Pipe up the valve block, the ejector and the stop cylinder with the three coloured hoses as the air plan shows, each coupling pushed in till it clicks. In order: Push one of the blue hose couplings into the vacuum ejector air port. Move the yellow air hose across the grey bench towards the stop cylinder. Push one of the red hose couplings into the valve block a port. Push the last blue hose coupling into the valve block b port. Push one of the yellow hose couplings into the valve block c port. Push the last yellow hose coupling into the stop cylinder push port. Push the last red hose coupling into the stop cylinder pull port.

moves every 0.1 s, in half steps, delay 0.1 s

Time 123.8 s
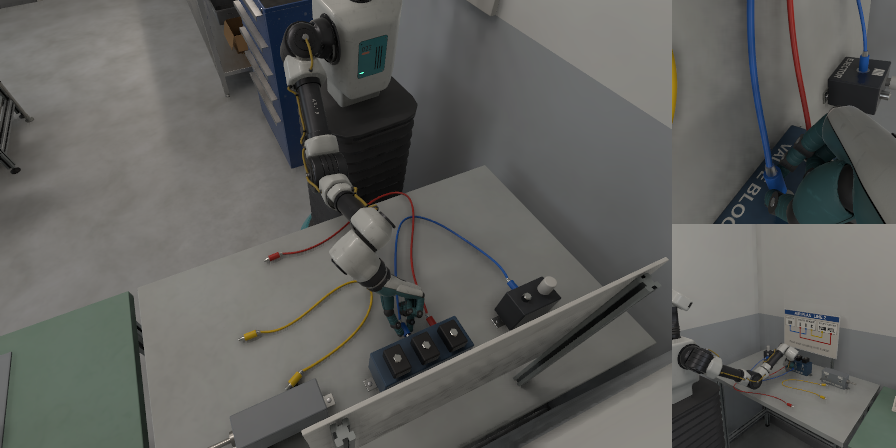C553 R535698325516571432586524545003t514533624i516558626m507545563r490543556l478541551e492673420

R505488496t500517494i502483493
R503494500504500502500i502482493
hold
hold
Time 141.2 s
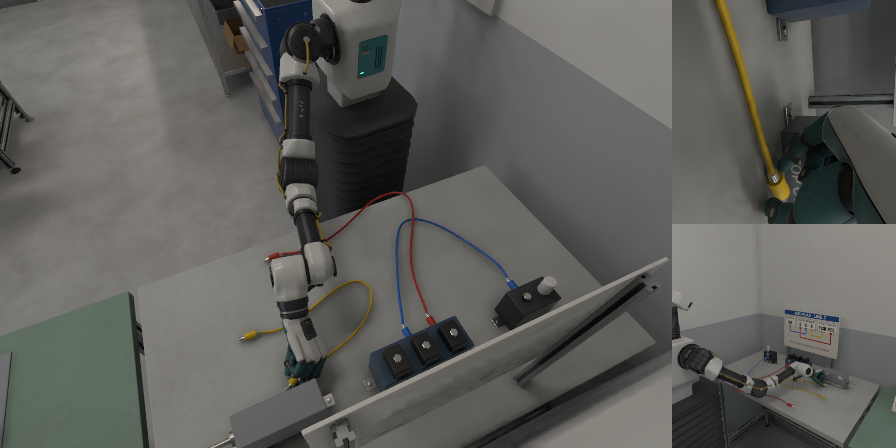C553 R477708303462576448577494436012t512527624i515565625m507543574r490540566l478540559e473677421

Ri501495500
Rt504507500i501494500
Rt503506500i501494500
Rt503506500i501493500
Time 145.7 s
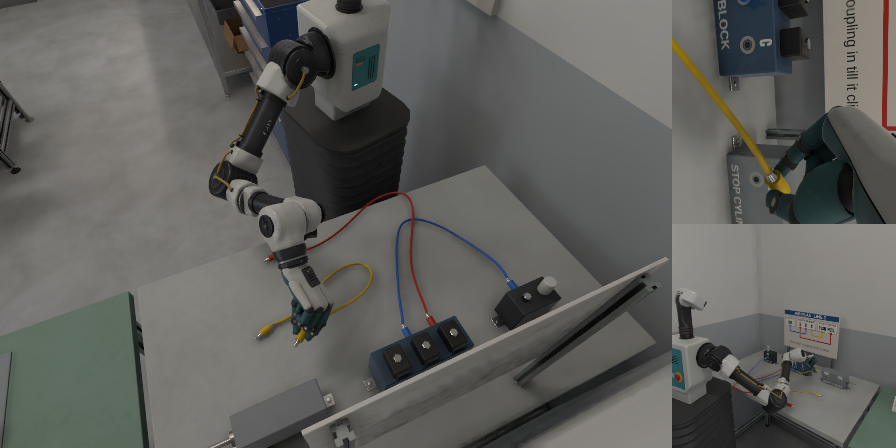C553 R482681316471576443586495449004t513533624i516559626m507545563r490543557l478542551e432675413

hold
hold
hold
hold
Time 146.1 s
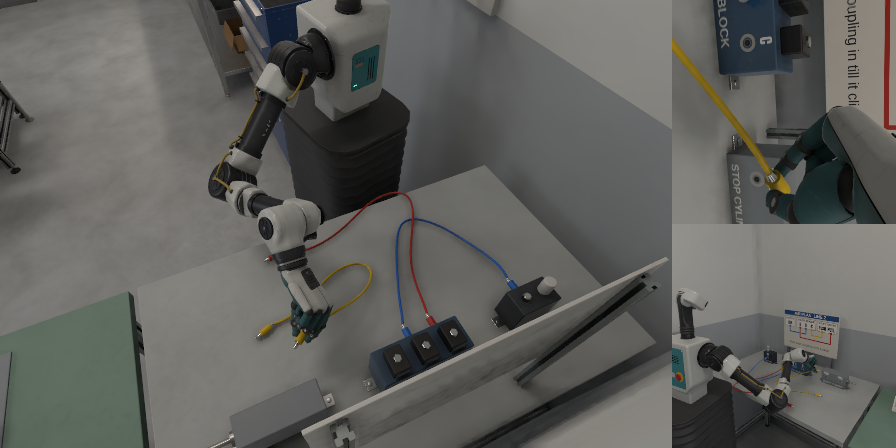C553 R482681316471577443586495449004t513533624i516559626m507545563r490543557l478542551e432675413

hold
hold
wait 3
R514504505500492500500
R526514508500482503500
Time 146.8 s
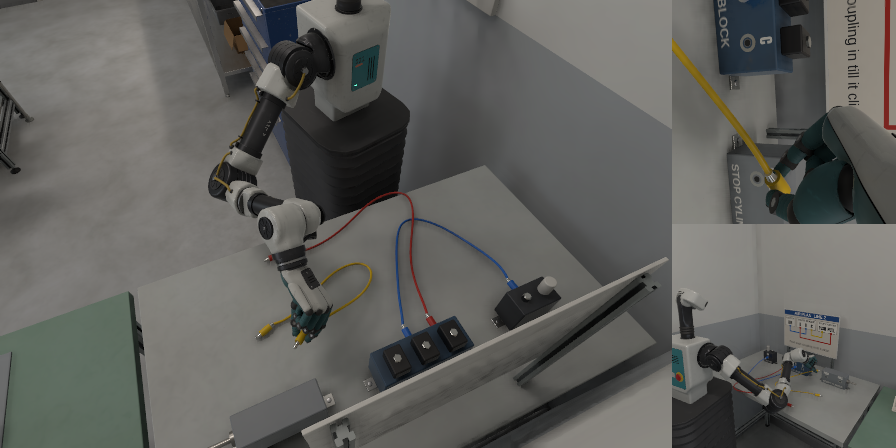C553 R482681316471576443586495449004t513533624i516559626m507545563r490543557l478542551e432675413

R540522509500472503500
R547524512500466503500
R553526512500462503500
R554524514498462501500t500509497i501490497
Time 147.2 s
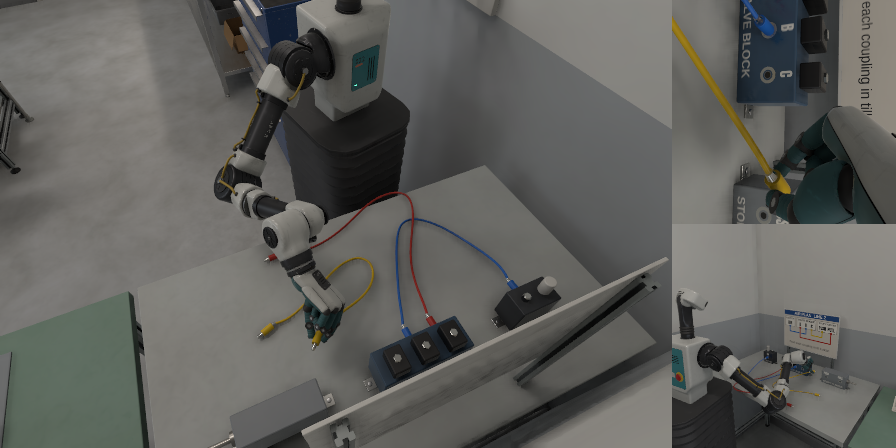C553 R491686317481576438595497468004t513533624i516559626m507545563r490543557l478542551e434678414

R553522517498462501500i501491497
R551518516498460501500t501510497i502489497
R551518516498460501500t502508498i502491497
R551518516498460501500t502510498i501489497
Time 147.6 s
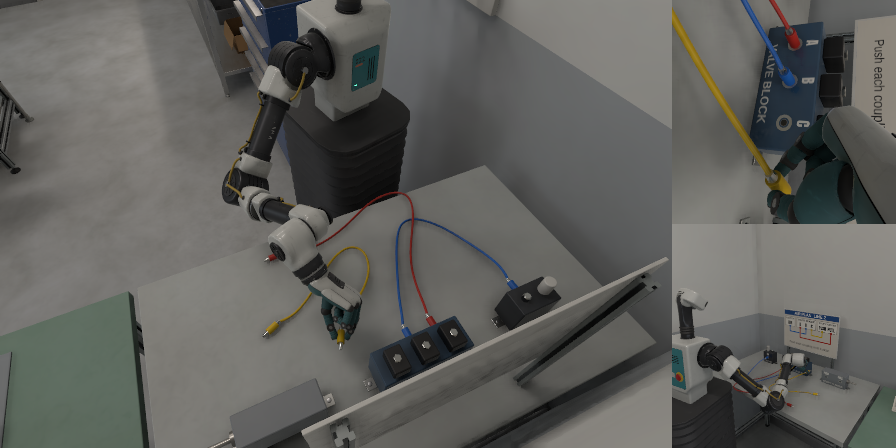C553 R502691320498575434600498495003t512533624i516559626m507545563r490543557l478542551e438681414

R549516518498460501500t502512497i501488496r500500499
R545516519498462501500t502510497i501490496
R542514518500466500500t502512497i502488496
R535514516500470500500t502508498i501492497
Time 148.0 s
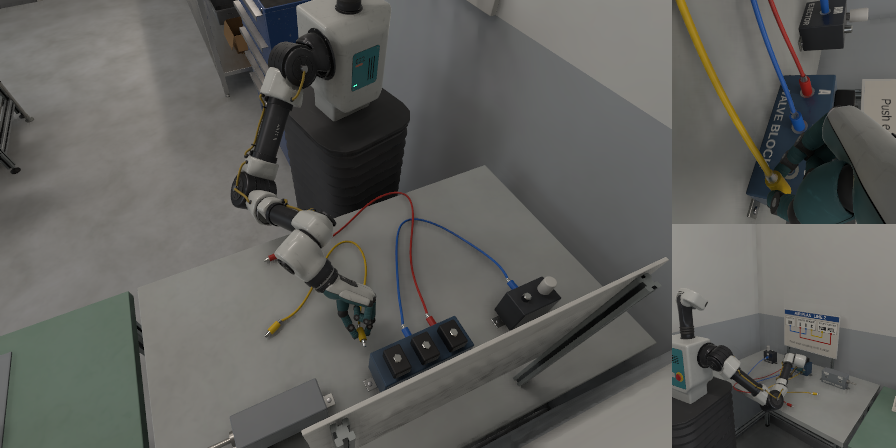C553 R512696323515574435598499522003t512533624i516559626m507545563r490543556l478542551e444682413

R527508512500476500500
R519504511500482500500
R509500508
hold
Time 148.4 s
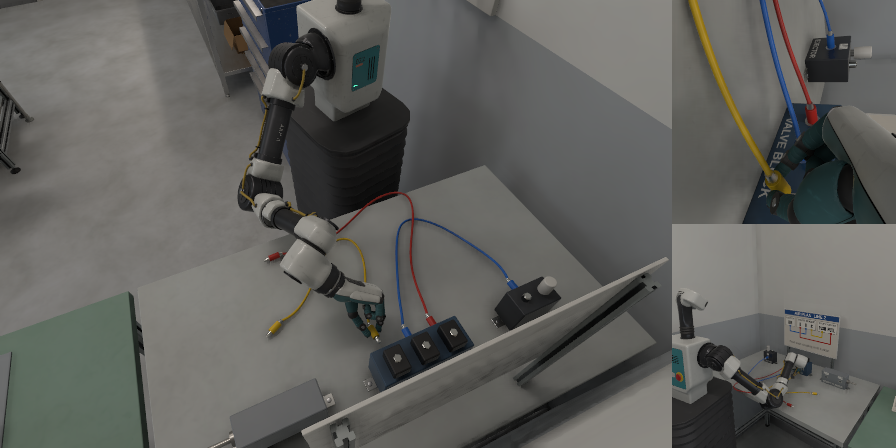C553 R518698325525574438593499536004t512533624i516559625m507545563r490543556l478542551e448683411

hold
hold
R501496502
hold
hold
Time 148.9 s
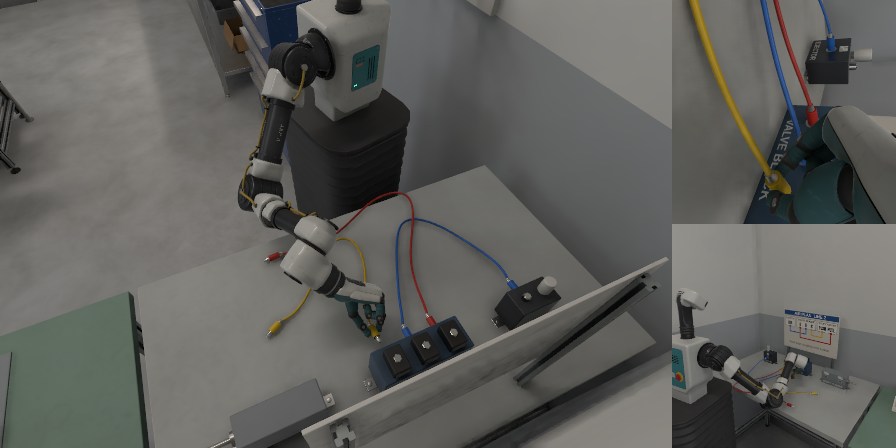C553 R518698325525574438593499537004t512533624i516559625m507545563r490543556l478542551e448683411

hold
R507496492
R511496481498504501500
R511496481
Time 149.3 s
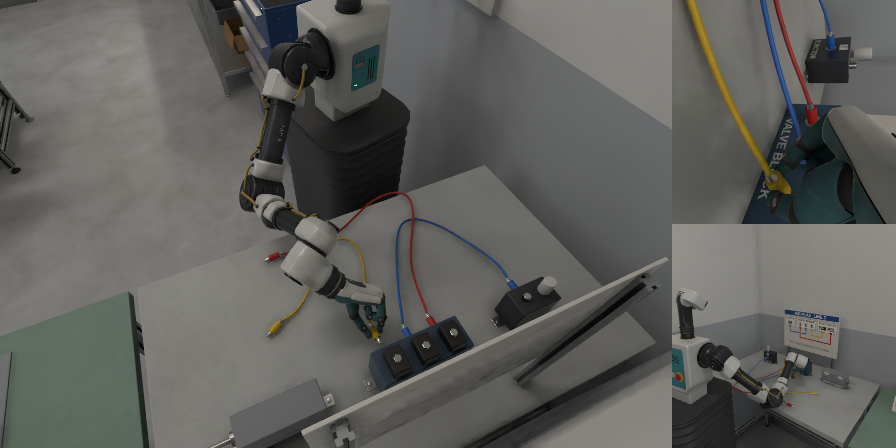C553 R518698324525574438593499536004t512533624i516559625m507545563r490543556l478542551e449683411

R509496488500504500500
R505496494500502500500
R504496495
R504496495
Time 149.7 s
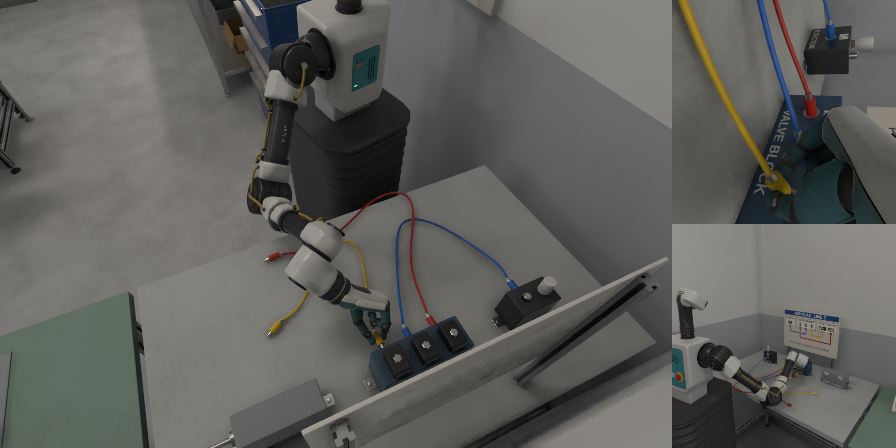C553 R520698321523574437594499534004t512533624i516559625m507545563r490543556l478542551e454683409

R505496494
R505494494505500504500
R504490495512500506500
R504488495516500508500t502510497i502491497r500500501
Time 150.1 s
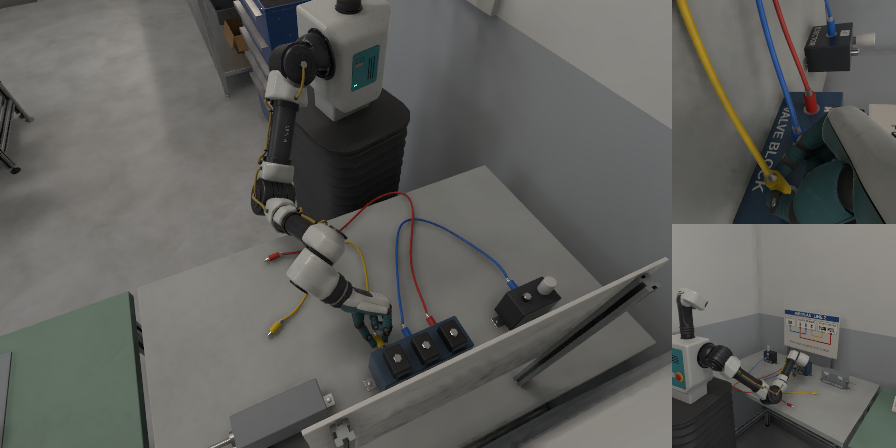C553 R520698319522576439594500534004t513533624i516559625m507545563r490543556l478542551e457683408

R504488495516500508500t502511497i502489497
R505490496511500504500t501513496i502488496r499500500
Rt501515495i502486495
Rt501516494i502484494r500500499
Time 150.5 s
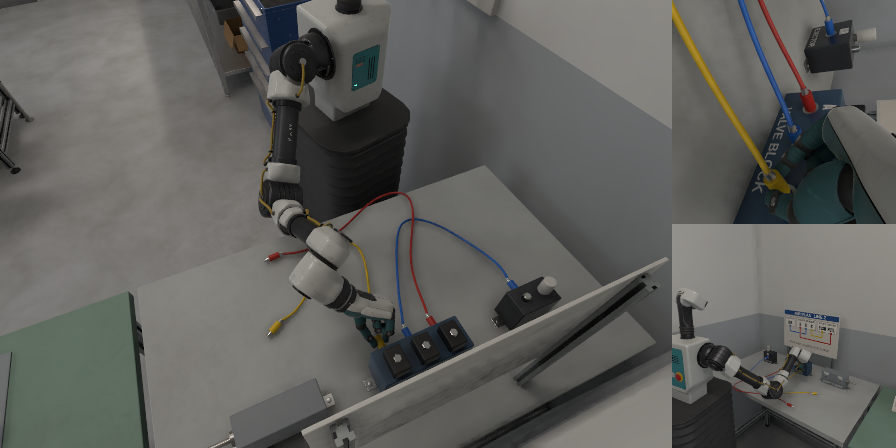C553 R521697319519582447594500535003t514533624i516559626m507545563r490543556l478542551e462680404

Rt501518494i502483494
hold
R499494498t502525490i504476489
R499494496t503526489i505474488
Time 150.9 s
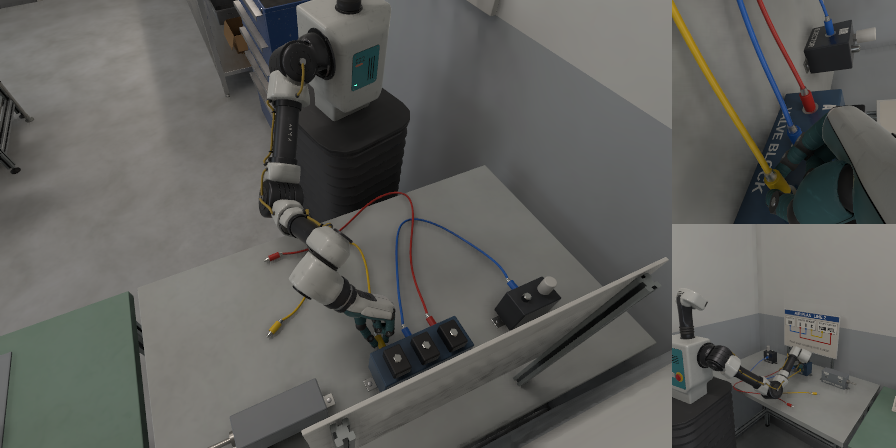C553 R521697319519583447594500534003t513534624i516559626m507545563r490543556l478542551e463680404

R498494494t503527489
R501496494i503474488
R501496492
R503494490
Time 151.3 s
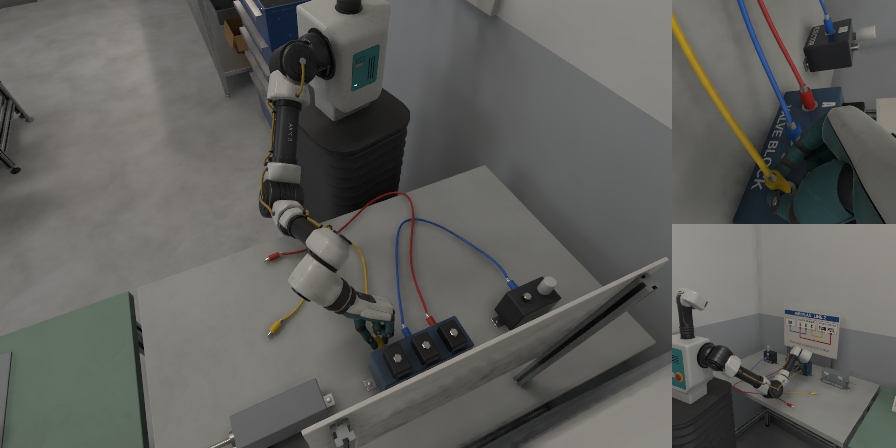C553 R521697318519583447594500535002t512534624i517558625m507545563r490543556l478542551e463679403

R503494488
R505496486498502501500
R505496484
R507496482
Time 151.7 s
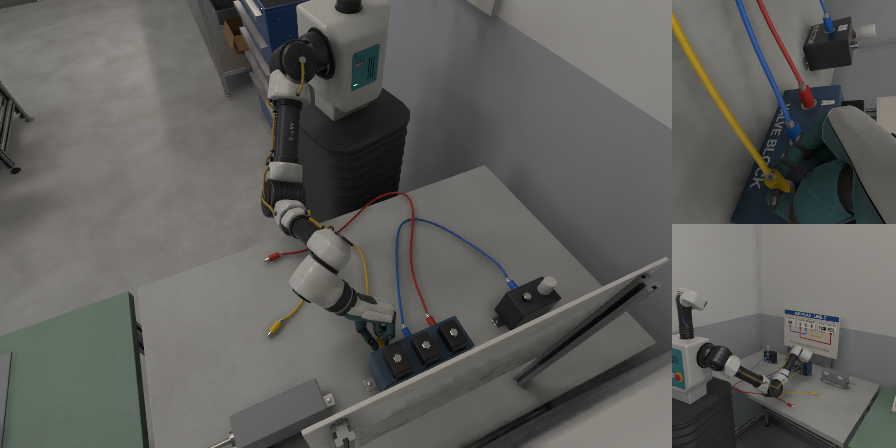C553 R521697317519583448594500534002t513535624i517558626m507545563r490543556l478542551e465678402

R505496484
R503496488
R501496492
R500496497
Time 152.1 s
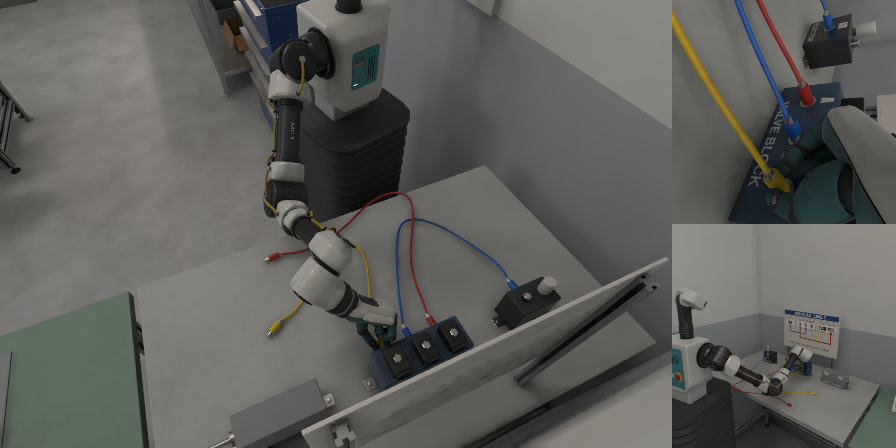C553 R522697316519583448594500534002t514535624i517559626m507545563r490543556l478542551e466678401

R498496501
R498496504
R499496506
hold
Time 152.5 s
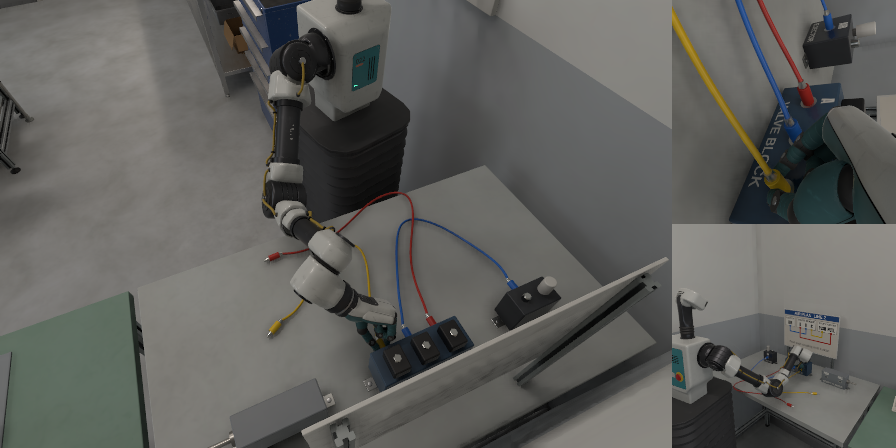C553 R521697317519583447594500534002t513535624i517559626m507545563r490543556l478542551e465679402

hold
Rt504519493i503480492m500501499
Rt503512497i501487496
hold
R498494504
hold
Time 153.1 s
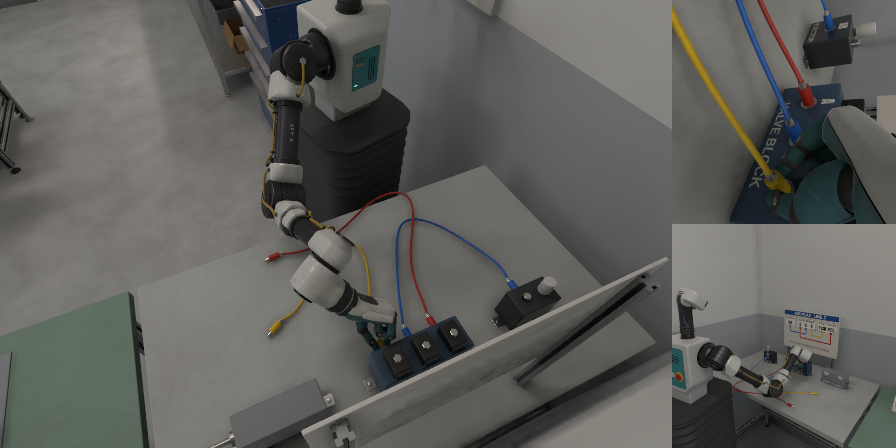C553 R521697317519583447594501534003t512534624i515560626m507546562r490543556l478542551e465679402

Rt504514495i503485494
Rt504516495i503482493m500500501
Rt504519493i504479491
Rt504522491i504476489
Rt505525490i505473488
Rt504520492i502479491
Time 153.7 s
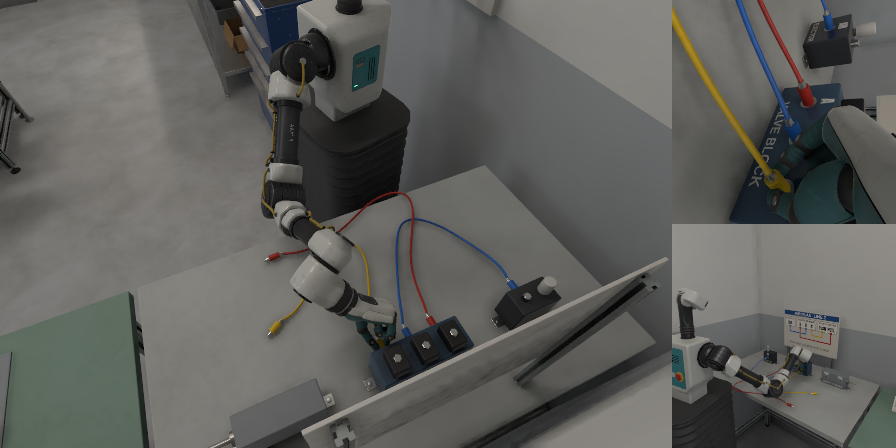C553 R521697317519583447594501534002t513535624i517559626m507546563r490543556l478542551e464679402

Rt501507498i501493498
Rt500499500i501501500
R501494504t501496500i501503500
Rt500495500i500504500
R501496504t502493500i499505499m500499505r500498503l501498502
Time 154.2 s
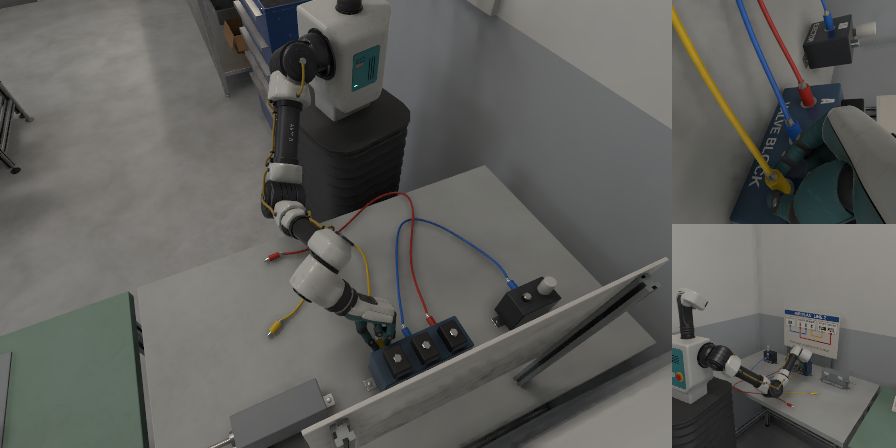C553 R521697317519583447594501534006t512533624i517562626m507546563r490543556l478542551e464679403

Rt502496500m500499506r500497504l501497503
Ri499502499m499500506r500499505l500498505
Ri499500500m499500503r500499503
Rt501500500m500500502
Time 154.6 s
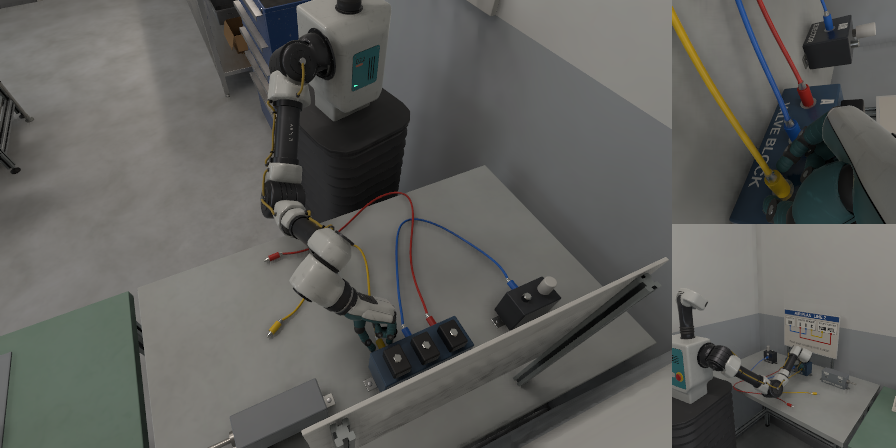C553 R521697317519583447594501534013t514528624i516566625m507545569r490541560l479539554e464679403

Rm500500502r500500502l501500502
Rm500500502r500500502
Rm500500502r500500502l501500502
Rm500500502r500500502l500500502
Rm500500502r500500502
Rr500500502
R500496503499496498500
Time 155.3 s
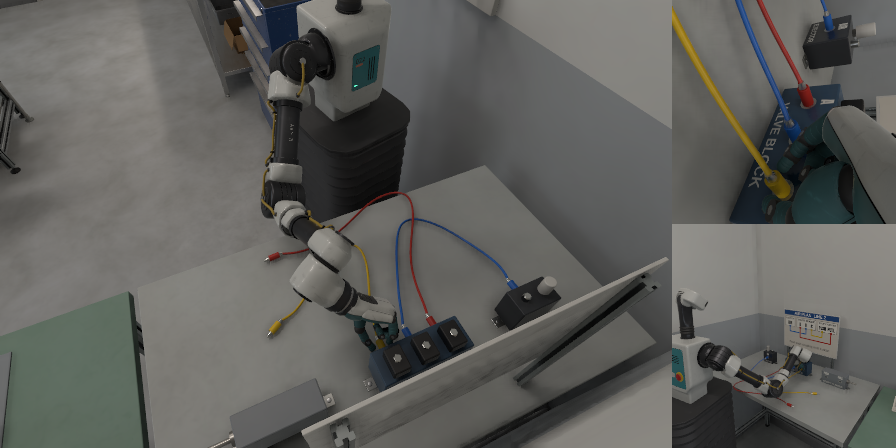C553 R521697317519583447594501534013t515527624i515566625m506544573r490540565l479539559e464679403

R498498507499488498500m500499501
R498498507499486498500
R498496504499492498500
hold
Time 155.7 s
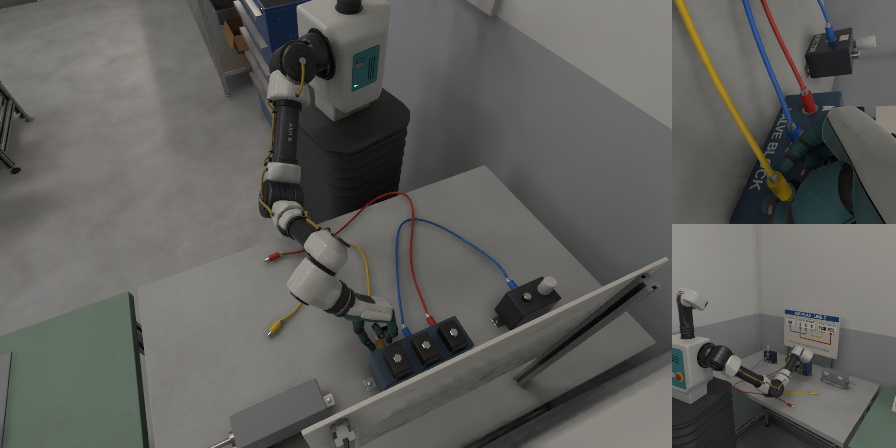C553 R521697318523582448592500540012t515527624i515566625m506543574r490540566l479539559e463678402

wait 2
Rt500504500i500495500
hold
Ri500495500
Rt500503500i501495500
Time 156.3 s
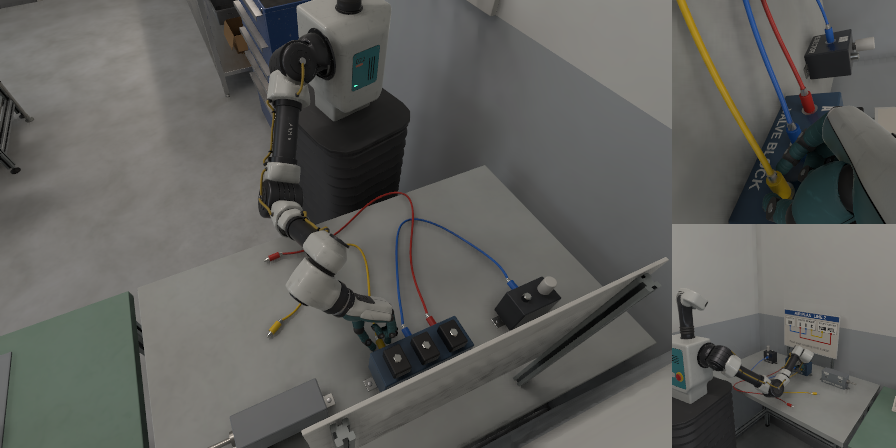C553 R521697318523582448591500540008t515530624i515563625m506543574r490540566l479539559e463678402

Rt500503500i501495500
Ri500499500
Rt501503499i501494498
Rt501513496i502484494m500500498r500500498l500500498
Rt502522491i504475489m500500497r500500497l501500497
Rt503525490i505473488m500500497
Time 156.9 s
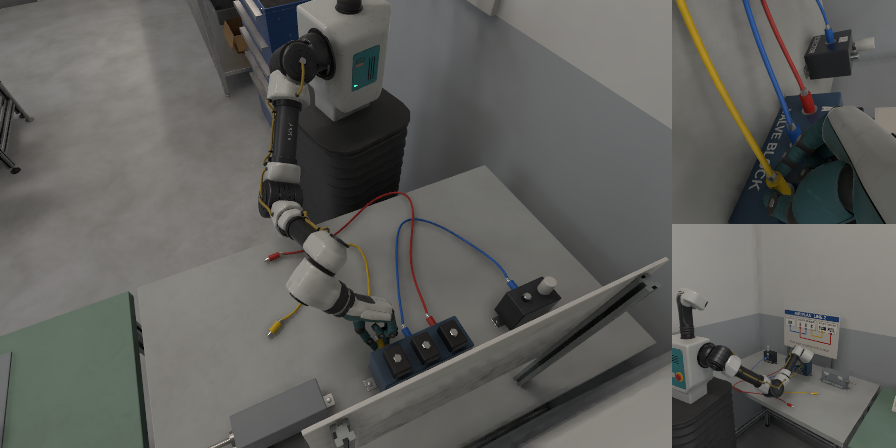C553 R521697318524582448591500540003t515533624i516559626m506543574r490540565l478539559e463678402

R500496503m500500497r500500497l501501497
Rm500500497r500500497
Rm500500497l500500498
Rm500500497r500500497l500500498
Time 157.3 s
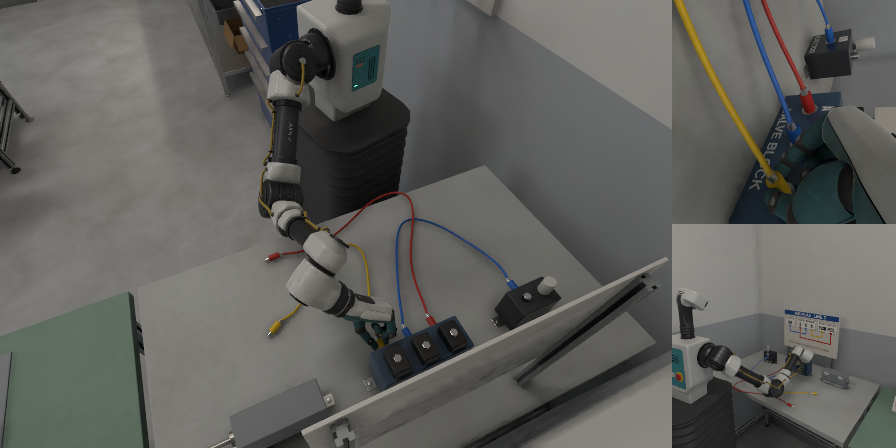C553 R521697318523582448591500540002t515534624i516559625m507543570r490540561l479540555e463678402

hold
Rm500500497r500501497l500501498
hold
Rm500500497l500501498
R500496503m500501498r499501499l500501499
R497496502
R498496501
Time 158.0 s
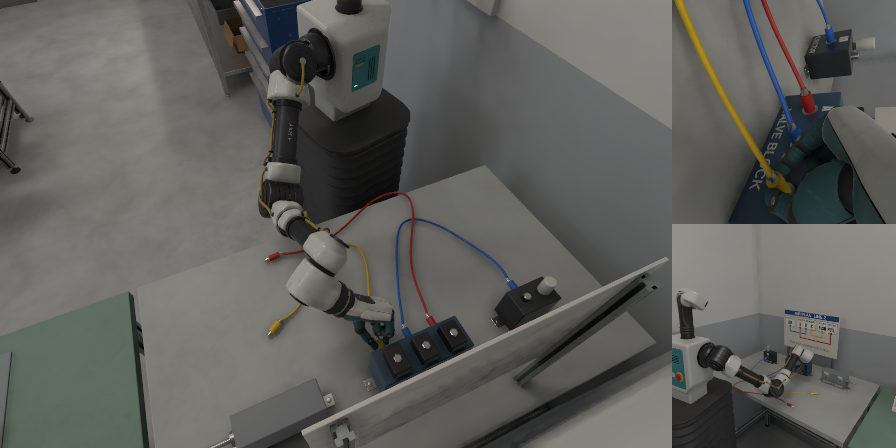C553 R521697318524582448591500541002t515534624i516559626m507544564r490542557l478541551e463678402

R499496498m500501499r500501499
R501496494
R502496493
R501496492
R503496490
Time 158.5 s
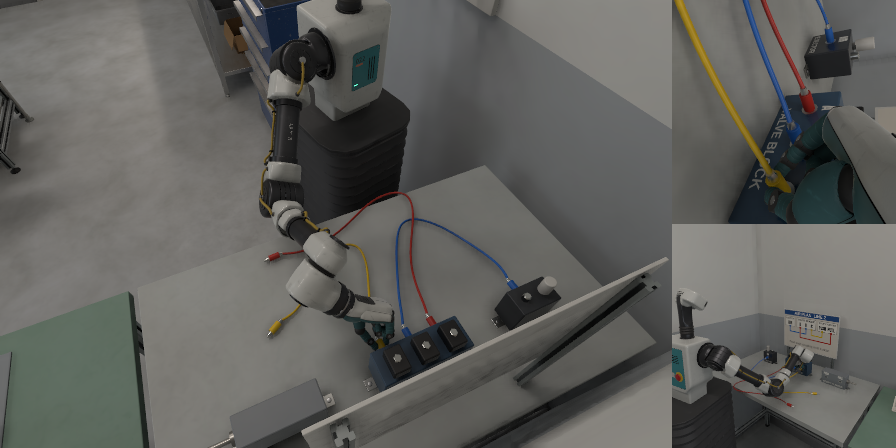C553 R521697317524582448591500541003t516535623i517559626m507545563r490542556l478541551e464677401

R505496486
R505496484
hold
hold
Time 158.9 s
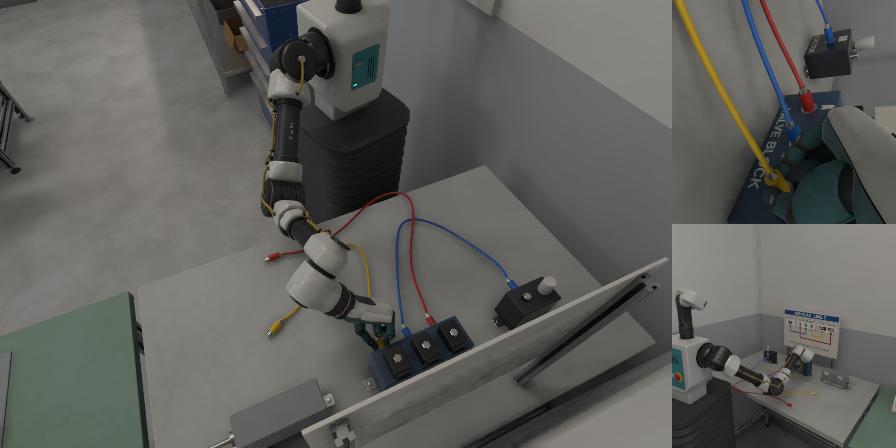C553 R521697317524582449591499541002t517535623i517559626m507545563r490542556l478541551e465677401

R502498493
R500498500
R500498503
R499498506
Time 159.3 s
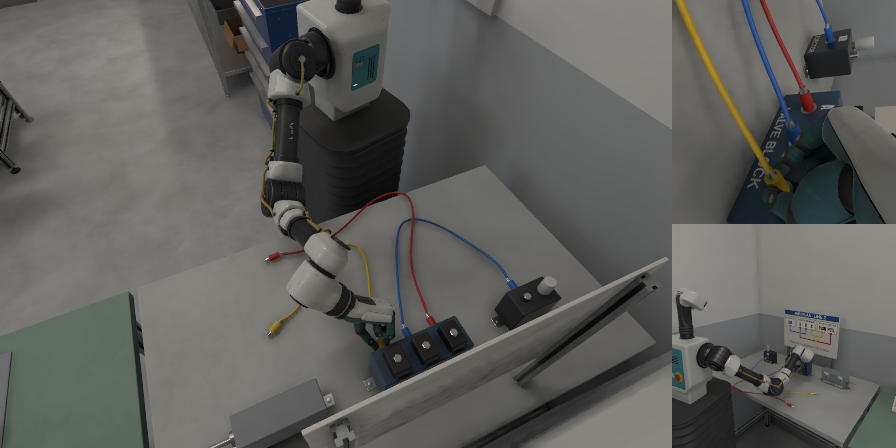C553 R521697317524582448591500541002t517535623i517559626m507545563r490542556l478541551e464677401

hold
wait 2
Rt501512496i502486495
Rt501500500i500499500
R500496503t500498500i500502500
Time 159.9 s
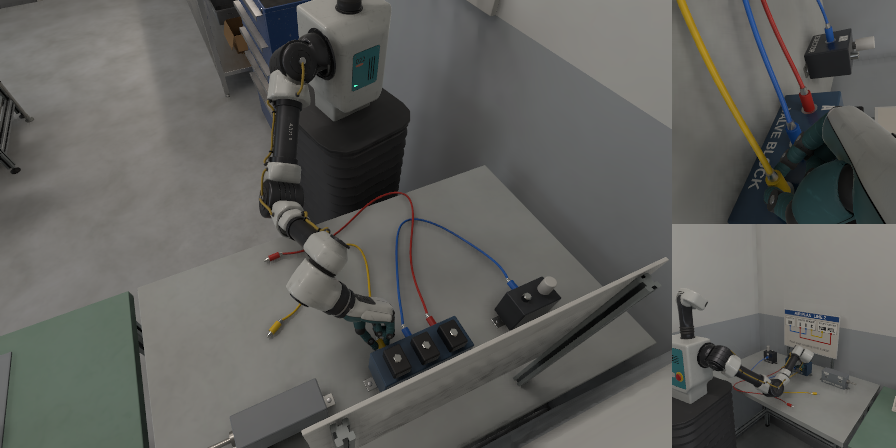C553 R521697317523582448591500540003t516534623i516559626m507545563r490542556l478541551e463678402

R499492506t500496500i500504500
R497474512t500492500i500508499m500500502r500499502l500499502
R491452525t499492500i499508499m500498506r500497503l500499504
R482430539t499495501i499505500m500499506r500498506l500499503
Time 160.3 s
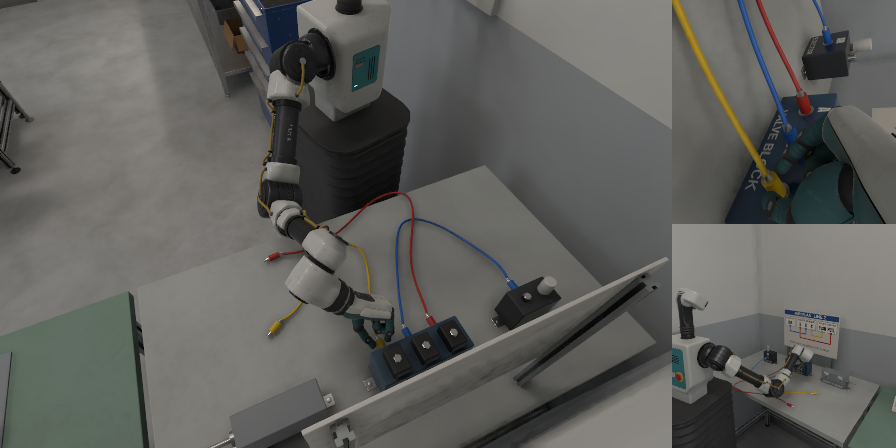C553 R521694318523582448591500540012t516528624i516566625m507545564r490542557l478541552e462678402

R476416554i499501500m500500506r500499504l501499505
R469414567500500497500m500500506r500500503l501499504
R466420574r500500502l501499504
R466432574r500500502l500500502
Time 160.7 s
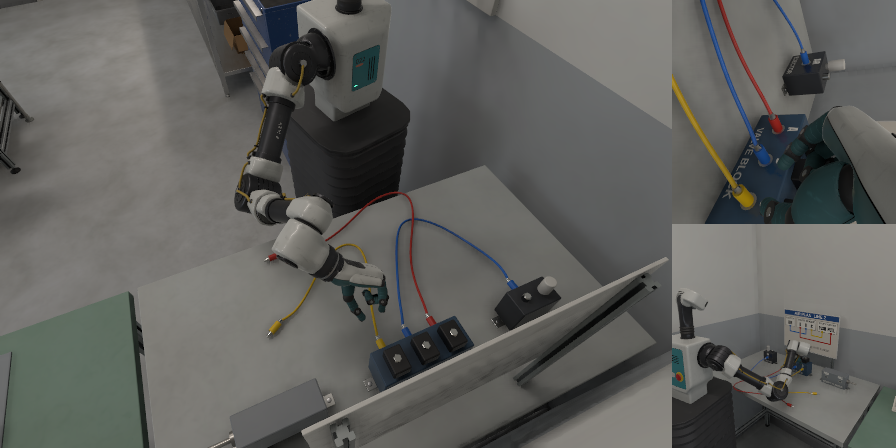C553 R515679329524581447592499540017t515525625i515569625m507544572r490540562l479539558e449674403

R473444569r500500502
R482460555501498502500m499500501r500500502l500500501
R489472541r500500502
R497484522
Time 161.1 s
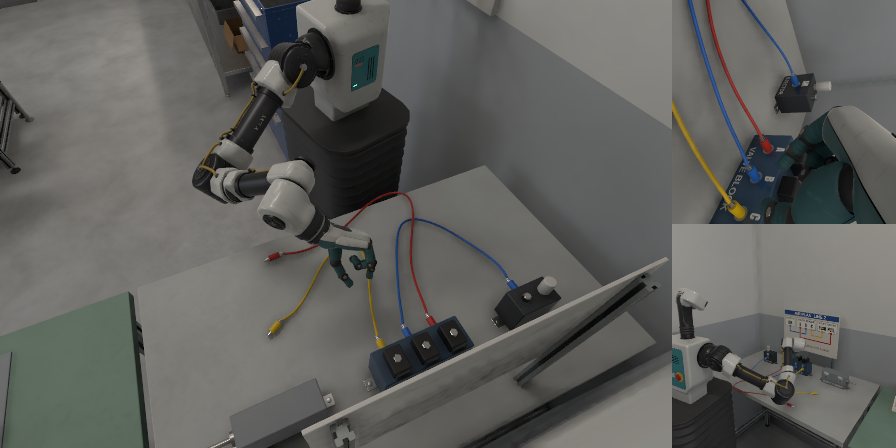C553 R510669342524582447591500541016t515525625i515569625m506544574r490540565l478539559e428662406

hold
R501496502
hold
hold
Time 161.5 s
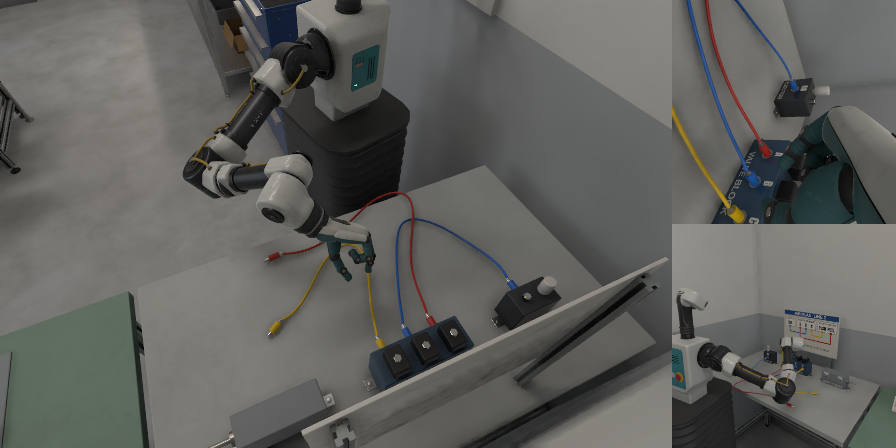C553 R509668344524582448591499541016t515525625i515569625m506543574r490540566l479539560e424658406

R505496504502500499500
R519492511504502495500
R532488518504502492500
R532486518504502492500
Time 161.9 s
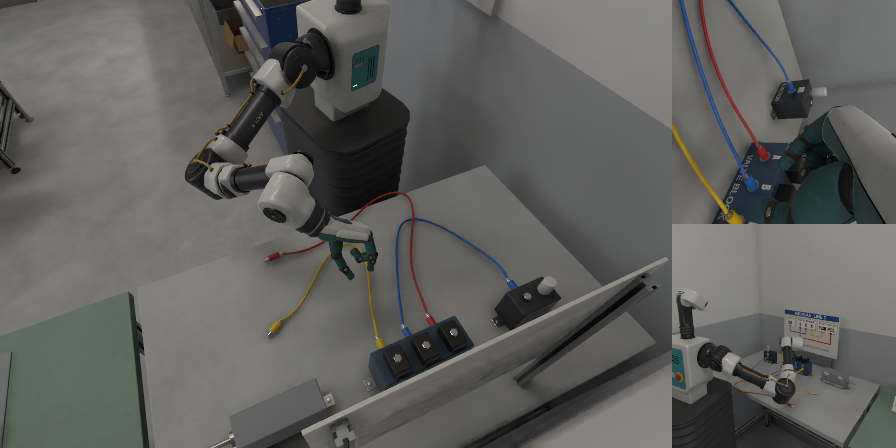C553 R511667345525582449592497540016t515525625i515569625m506543574r490540566l479539560e425659406

hold
R506494505
hold
hold
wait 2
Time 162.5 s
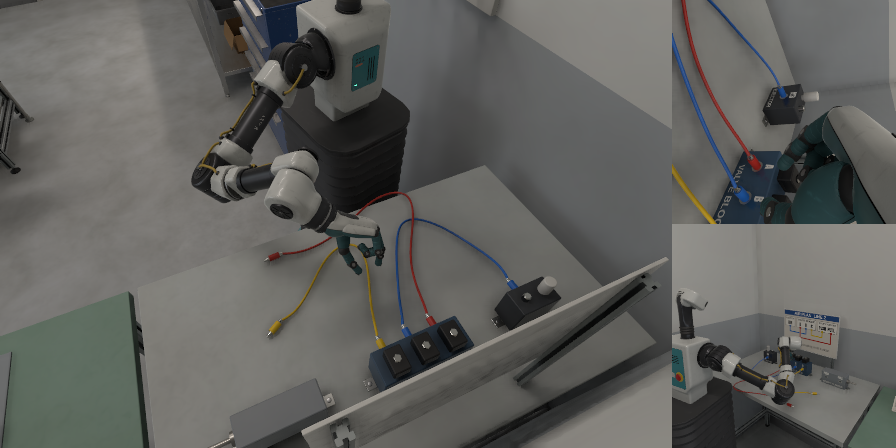C553 R515666346527582450592494539016t515525625i515569625m506543574r490540566l479539560e427662406

R504498502
hold
hold
hold
R501496502 B499503505
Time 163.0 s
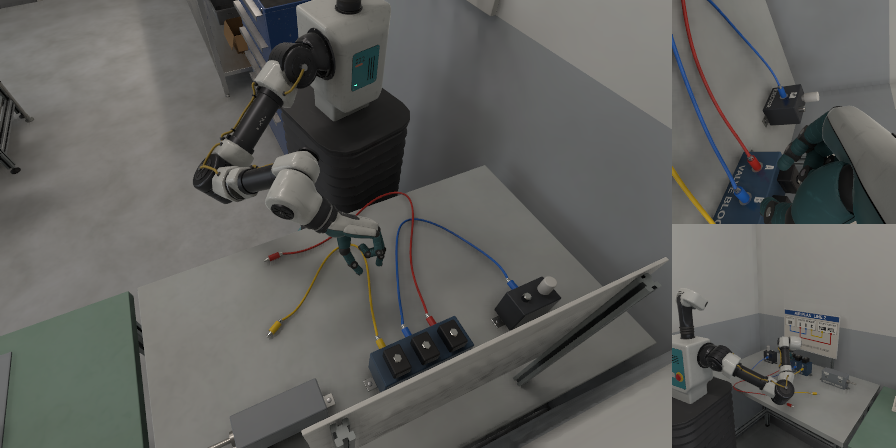C553 R515666346527582450592493539016t515525625i515569625m506543574r490540566l479539560e428662406

B494513519
B488525536
B484533546
B485532545
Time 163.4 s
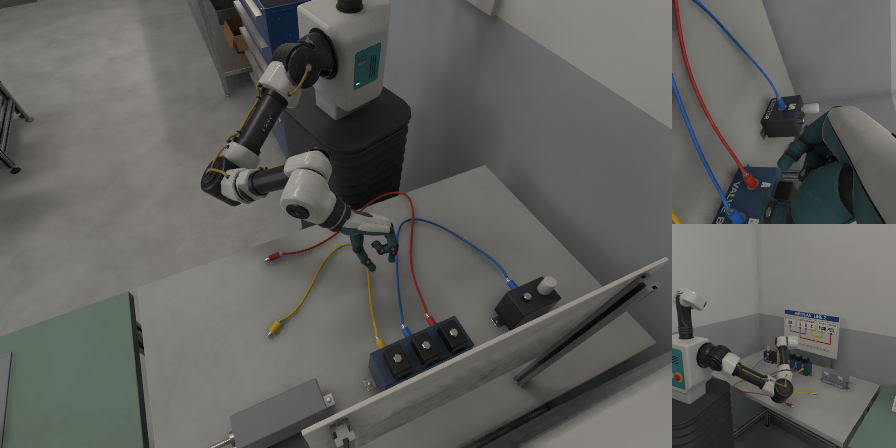C553 R525667351531582452589493545016t515525625i515569625m506543574r490540566l479539560e437663407

B489524533
B495511516
hold
hold
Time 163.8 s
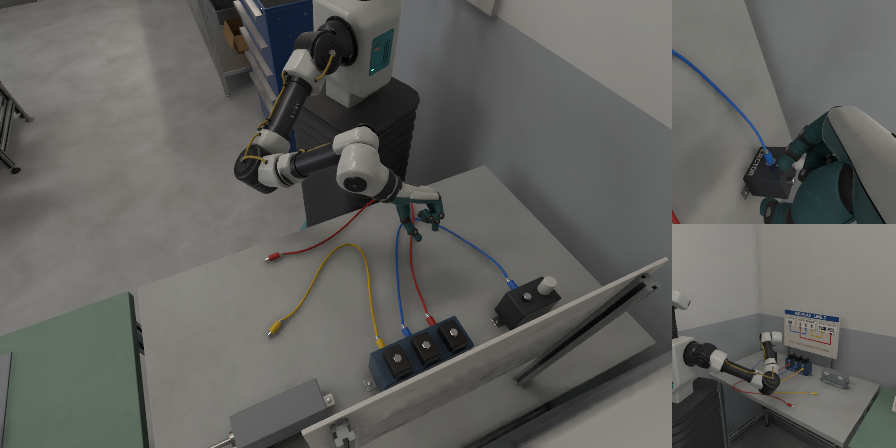C553 R547665367534582454585494553016t515525625i515569625m506543574r490540566l479539560e450662410

hold
hold
hold
hold
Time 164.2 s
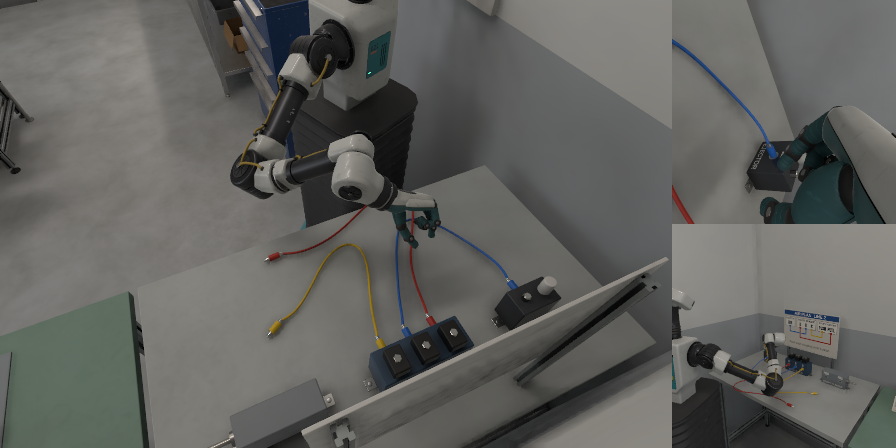C553 R545667364535582455585493553016t515525625i515569625m506543574r490540566l479539560e451662410

hold
hold
R500498500
hold
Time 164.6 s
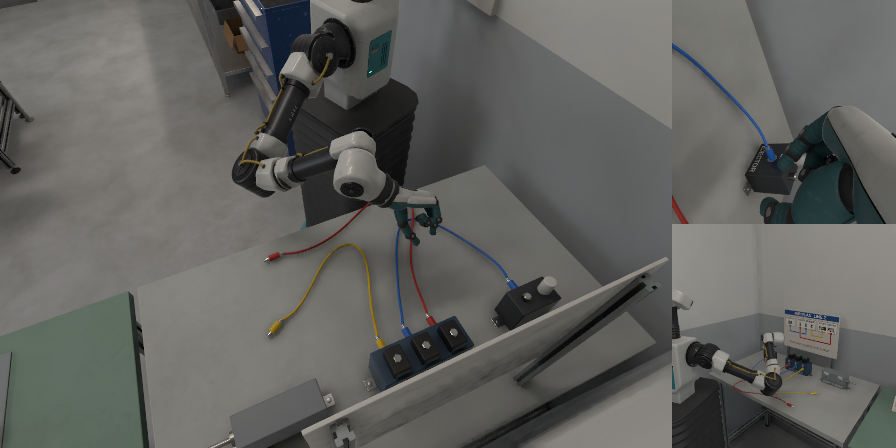C553 R545666365535582455585493553016t515525625i515569625m506543574r490540566l479539560e450662410

R505496504
R523502497499502498500
R544510491498502497500
R571518488498504497500
